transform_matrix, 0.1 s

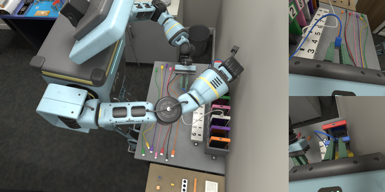R 567 156 198, 1 57 -82, 100 0 1, 11. L 383 93 91, 1 -87 -50, -100 0 -1, 14. Base. Camera 425 -454 1025, -23 44 -87, 97 20 -16
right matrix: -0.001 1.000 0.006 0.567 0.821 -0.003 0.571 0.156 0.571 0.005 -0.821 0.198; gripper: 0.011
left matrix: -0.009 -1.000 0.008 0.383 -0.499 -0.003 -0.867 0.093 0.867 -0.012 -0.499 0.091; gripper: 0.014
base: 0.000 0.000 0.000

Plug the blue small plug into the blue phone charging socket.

right matrix: 0.001 1.000 0.005 0.567 0.823 -0.003 0.567 0.156 0.568 0.004 -0.823 0.194; gripper: 0.000
left matrix: -0.008 -1.000 0.008 0.383 -0.499 -0.003 -0.867 0.093 0.867 -0.011 -0.499 0.091; gripper: 0.000
